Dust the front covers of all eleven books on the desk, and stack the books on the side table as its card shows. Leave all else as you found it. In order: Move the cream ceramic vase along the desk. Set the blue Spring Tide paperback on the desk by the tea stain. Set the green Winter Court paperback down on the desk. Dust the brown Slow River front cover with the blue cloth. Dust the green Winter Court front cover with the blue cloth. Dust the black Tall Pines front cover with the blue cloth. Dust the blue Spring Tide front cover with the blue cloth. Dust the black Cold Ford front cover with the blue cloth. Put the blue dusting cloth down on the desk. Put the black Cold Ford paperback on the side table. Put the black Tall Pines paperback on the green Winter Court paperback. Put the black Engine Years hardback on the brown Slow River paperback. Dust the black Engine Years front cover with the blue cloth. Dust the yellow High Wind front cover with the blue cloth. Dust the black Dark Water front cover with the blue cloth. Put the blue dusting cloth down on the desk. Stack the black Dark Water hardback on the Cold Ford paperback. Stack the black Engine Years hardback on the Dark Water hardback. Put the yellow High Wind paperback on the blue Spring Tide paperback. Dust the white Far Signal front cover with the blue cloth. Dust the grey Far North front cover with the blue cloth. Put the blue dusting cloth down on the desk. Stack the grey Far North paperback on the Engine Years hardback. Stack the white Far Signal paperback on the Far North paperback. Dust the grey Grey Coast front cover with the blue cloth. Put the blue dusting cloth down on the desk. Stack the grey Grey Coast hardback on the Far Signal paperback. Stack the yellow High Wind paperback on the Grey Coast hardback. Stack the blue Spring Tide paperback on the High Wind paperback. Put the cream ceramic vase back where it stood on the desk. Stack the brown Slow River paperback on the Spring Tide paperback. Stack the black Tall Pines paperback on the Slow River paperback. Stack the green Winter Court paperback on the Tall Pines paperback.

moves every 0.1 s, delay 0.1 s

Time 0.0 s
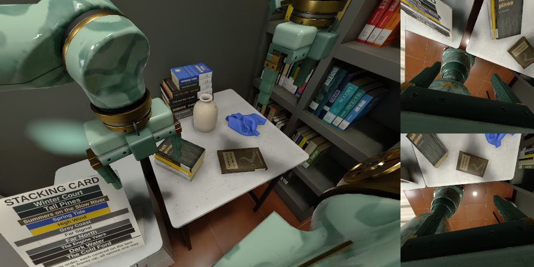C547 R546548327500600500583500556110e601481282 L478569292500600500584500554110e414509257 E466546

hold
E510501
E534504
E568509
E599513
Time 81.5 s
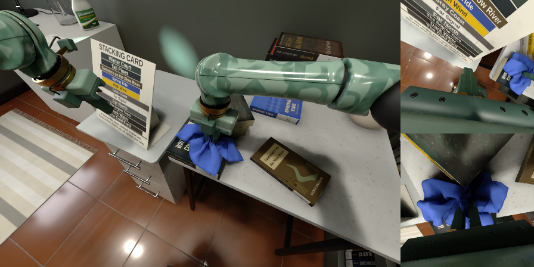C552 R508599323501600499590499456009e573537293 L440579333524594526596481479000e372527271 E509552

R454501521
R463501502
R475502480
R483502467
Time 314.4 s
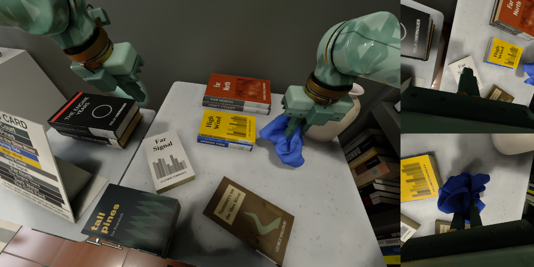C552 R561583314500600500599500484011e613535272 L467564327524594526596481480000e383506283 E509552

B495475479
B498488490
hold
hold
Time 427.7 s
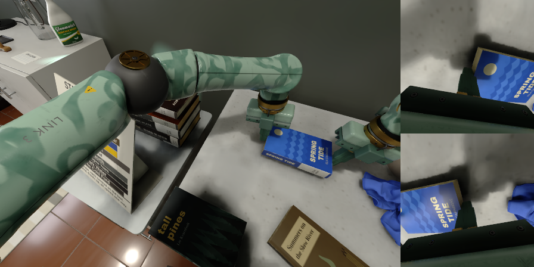C552 R594602306487599507589515456000e632558236 L552603326514599494589485457000e477537304 E509552

R460475524 L473474516e471483512
R454474528 L467474520
R452473528 L466473521
R452472528 L466472521
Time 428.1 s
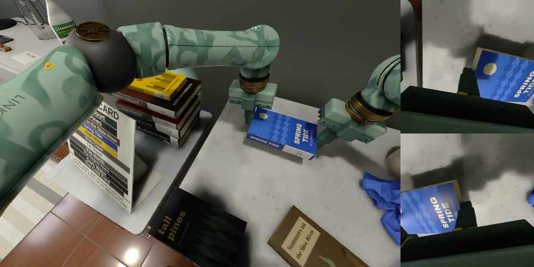C552 R581593315486599507589515456000e627557250 L538593335514599494589485457000e466530308 E509552

R452472528 L466472521
R452472528e468489541 L466472521
R452472528502500502500e465488539 L466473521
R453473528 L466473521
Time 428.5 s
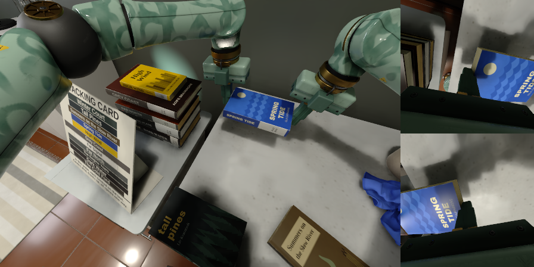C552 R564582327486599506589515456000e616551268 L521582347514599494589485457000e453525311 E509552

R453473528 L466473521498501497500
R453472528 L466473521
R452472527 L466473522
R450474524 L464474519
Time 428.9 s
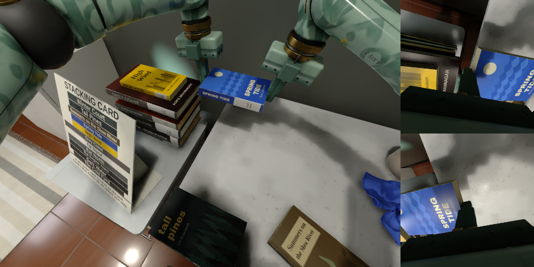C552 R547572339486599506589515456000e601543282 L504572358514599493589484457000e444522311 E509552

R447477522e450485521 L462478516
R444482517e449489517 L458483511
R441487511e450491513 L455487507
R439491505e452493509 L454491502
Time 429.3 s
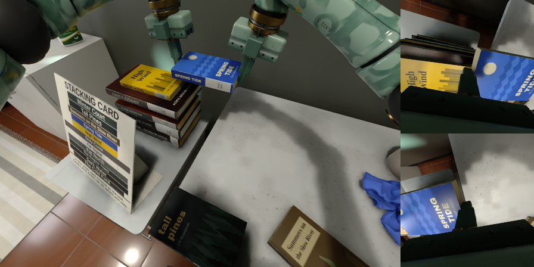C552 R528564347486599506589515456000e581535291 L485565366514599493589485457000e437520311 E509552

R439495502 L453495498
R440496500 L454497496
R443497499502500503500 L457497496
R455497499 L469497496
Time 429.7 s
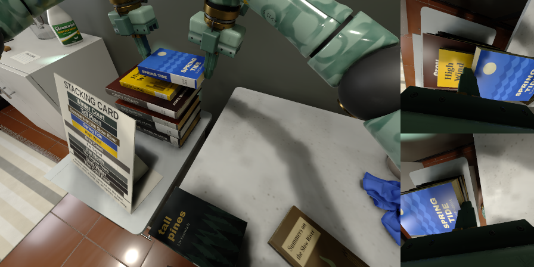C552 R505563348486599506589515456000e561531293 L463563367514599493589484457000e421520309 E509552

R469498499 L482498496
R483498499 L496498496
R490498499
hold
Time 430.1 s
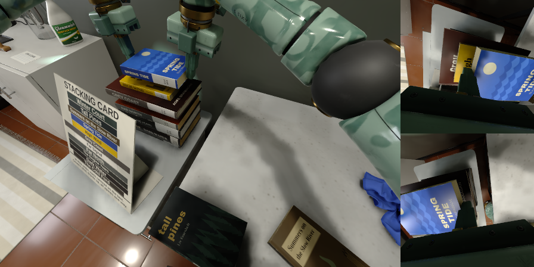C552 R496563348486599507589516456000e550529293 L453563368514599493589484457000e414520307 E509552

hold
hold
B500502500
B501505500
L507498496 B502507500
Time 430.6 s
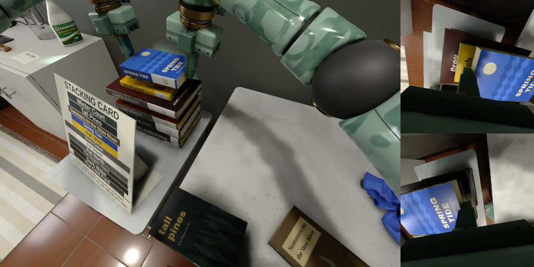C552 R496563348486599507589516456000e550529293 L453563368514599493589485457000e414520306 E509552

B502508500
R495498500501500502500 B502509500
B502509500
B502509500
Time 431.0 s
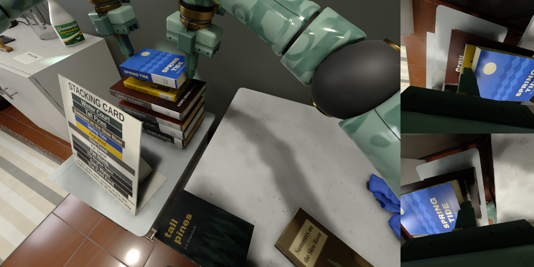C552 R496563348486599507589516456000e550529293 L453563368514599493589485457000e414520307 E509552

B501508500
B501506500
hold
R495498499
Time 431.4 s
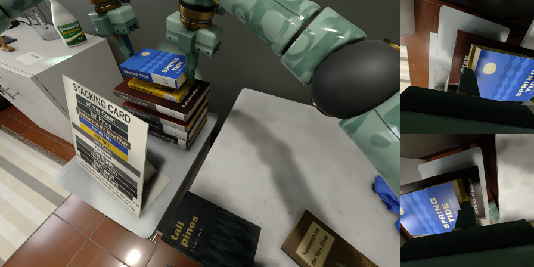C552 R496563348486599507589516456000e550529293 L453563368514599493589485457000e414520306 E509552

hold
hold
hold
R495502499 L509501496
R495506499 L509505496
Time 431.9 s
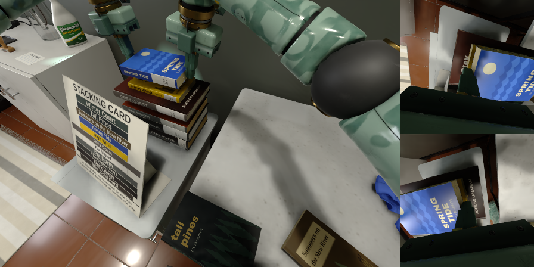C552 R496563348486599507589516456000e550529293 L453563368514599493589485457000e414520306 E509552

R495510499 L508509496
R494511499 L508511496
R494507499 L508507496
hold
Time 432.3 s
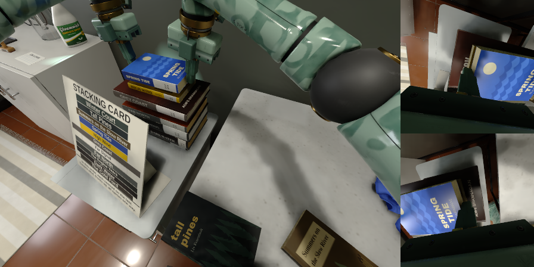C552 R496567348486599507589515456000e551532293 L453567367514599493589485457000e413523307 E509552

hold
hold
hold
R494500499 L508500496
R494502499 L508501496
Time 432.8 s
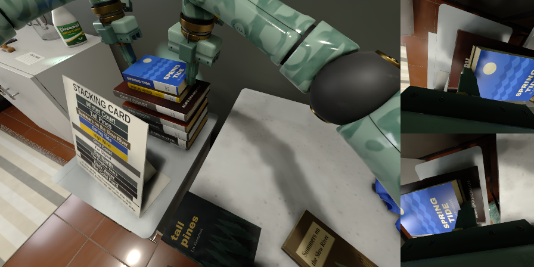C552 R496568348486599507589515456000e551533293 L453568367514599493589485457000e413523307 E509552

R494503499 L508503497
R494504499 L508503497
R495504499 L508503496
R495503499 L508503496
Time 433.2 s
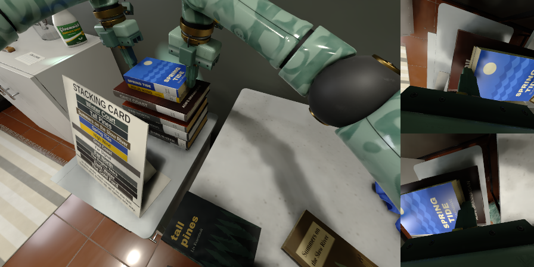C552 R496570348486599507589515456000e551534293 L453570367514599493589485457000e412524307 E509552

R494503500 L508504496
R500498499500500500500 L500499499500500500500
hold
hold
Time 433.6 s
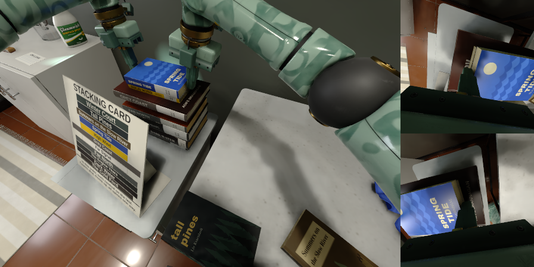C552 R497570348487599507589514457000e552535293 L453571368513599494589485457000e412524307 E509552

hold
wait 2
R502499498 L498499500
R505499497 L495499501
R509499496 L492499503
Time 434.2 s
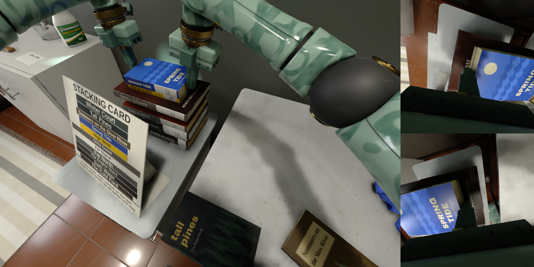C552 R497570348487599507589515457000e552535293 L453571368514599494589485457000e412524307 E509552

R510499495 L491499503
R507500496 L494499502
L497499500
hold
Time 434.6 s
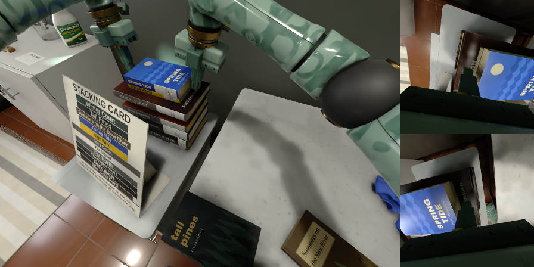C552 R500570346486599508589516456000e557536294 L450571369514599493589484457000e412525307 E509552

hold
R500494499 L500494500
R501487499 L500487500
R501478499 L500478499
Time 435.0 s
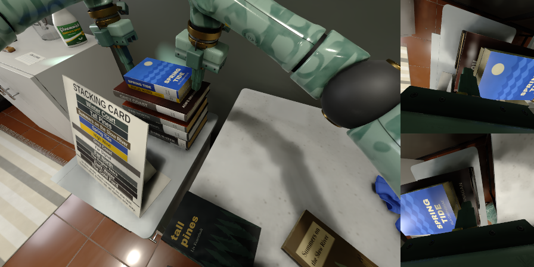C552 R500570346486599507589516456000e557535294 L450570369514599493589484457000e412524307 E509552

R501473499 L499473499
R501476499 L499477499
R500484499 L500484500
R500492499 L500492500
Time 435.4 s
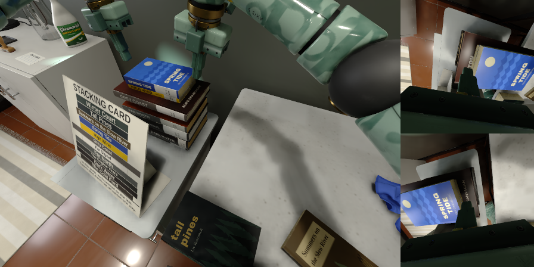C552 R500560346486599508589516457000e556529293 L449561369514599494589484457000e414520307 E509552

hold
hold
hold
B499497498
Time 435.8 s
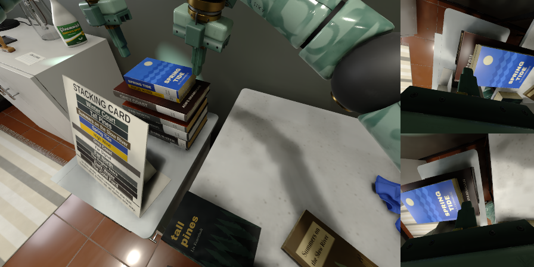C552 R500558346486599507589516457000e556528293 L449559369514599493589485457000e415519307 E509552

L500499499 B496488494
B492475488
B488462481
B485453476
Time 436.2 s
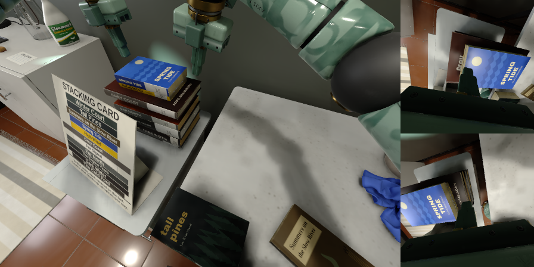C552 R501559346487599507589515456000e556528293 L449559369514599493589484457000e415519306 E509552

B483448473
B482446472
B483448474
B485454477
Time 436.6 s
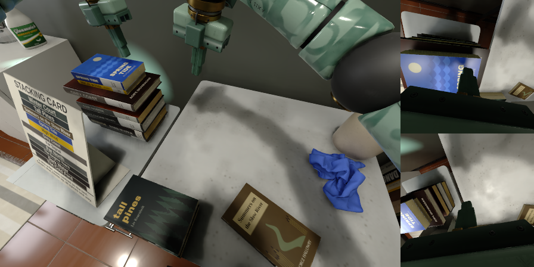C552 R500559346486599507589516457000e552528295 L449559369514599493589485457000e411519307 E509552

B488463481
B492475487
B497488494
hold
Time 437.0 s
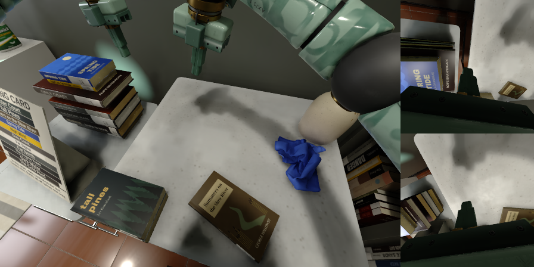C552 R500558346486599508589516457000e554528294 L449558369514599494589485457000e413519307 E509552

hold
hold
hold
hold
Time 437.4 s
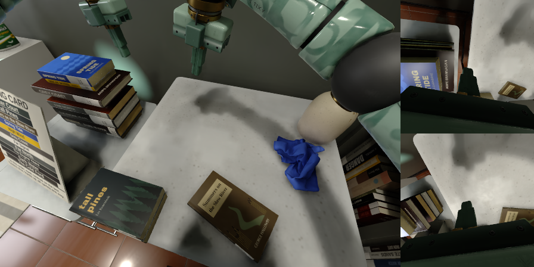C552 R500559346486599507589516457000e556528293 L449559369514599493589485457000e415519307 E509552

hold
hold
hold
R508499498500500500510
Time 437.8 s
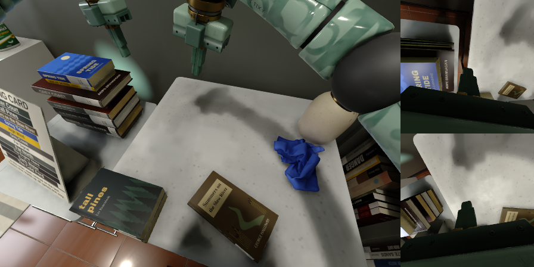C552 R500559346486599507589516457000e556528293 L449559369514599493589485457000e415519307 E509552

R518498497500499499516
R533498496499499499500
R545497495499498498513
R552497495499498497500
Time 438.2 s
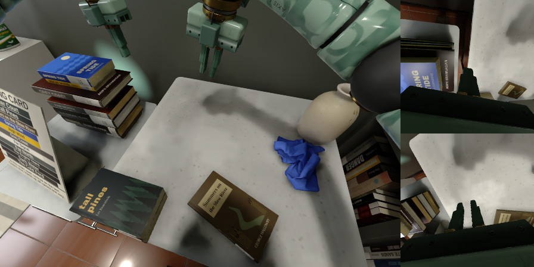C552 R513558345487599507590514458029e568528293 L449559369514599493589484457000e415519307 E509552

R555496494498498497513
R555496494498498498500e541501491
R556496494498497497513e538502489
R556497494498497497500
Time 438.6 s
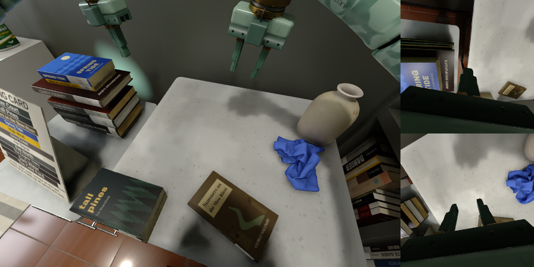C552 R533557343490599506591511460054e581528290 L449559369514599493589485457000e415519307 E509552

R555496494498498497513
R555496494498498497500 L500499498
R555496494498498497513
R556496494499498497500 L499499499
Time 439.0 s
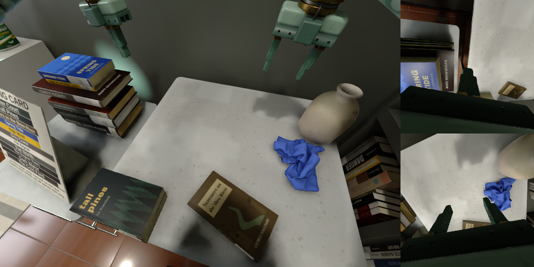C552 R556555340493600503593507464080e596528284 L449559369514599493589485457000e415519307 E509552

R555496494499498497513e528492481
R555496494498497497500e525491480
R555496495498497497512e521491482
R553495495
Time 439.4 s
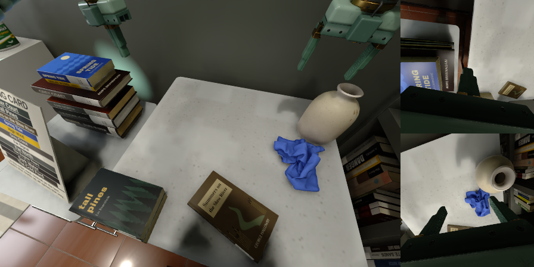C552 R579554337497600501594503467105e608525276 L449559369514599493589485457000e414519306 E509552

R549496495499499498504
R538497496499498498500 L500499499
R525498497
R511498498
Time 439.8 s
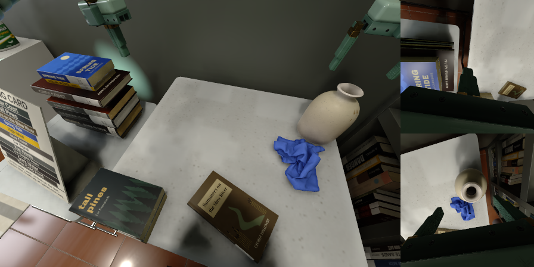C552 R597553336499600500595501470110e614523270 L449558369514599493589485457000e414519306 E509552

hold
R500499499500500499500
hold
R500500500
